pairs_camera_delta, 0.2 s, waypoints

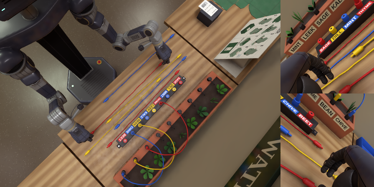R -302 232 972, -4 29 96, 73 66 -18, 22, tips 15 29 124, 24 65 125, 7 65 125, -10 41 66, -21 39 59. L 137 -213 1073, 7 18 98, -67 -72 18, 21, tips 15 -28 124, 24 -65 125, 6 -64 125, -10 -40 66, -21 -39 60. Base. Camera 1932, 2 -20 -98

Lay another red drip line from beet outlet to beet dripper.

R: position x=-1 y=+2 z=+10 rotation rx=-0.1 ry=+0.1 rz=+0.1 grip=-1 thumb thumb_x=+0 thumb_y=-1 thumb_z=+0 index index_x=+0 index_y=+0 index_z=+0 middle middle_x=+0 middle_y=+0 middle_z=+0 ring ring_x=+0 ring_y=+0 ring_z=+0 little little_x=+0 little_y=+0 little_z=+0 | L: position x=-1 y=+1 z=+10 rotation rx=-0.1 ry=+0.1 rz=-0.2 grip=-1 thumb thumb_x=+0 thumb_y=+0 thumb_z=+0 index index_x=+0 index_y=+0 index_z=+0 middle middle_x=+0 middle_y=-1 middle_z=+0 ring ring_x=+0 ring_y=-1 ring_z=-1 little little_x=+1 little_y=+0 little_z=-1 | base forward=+0 left=+0 turn_left=+0.0
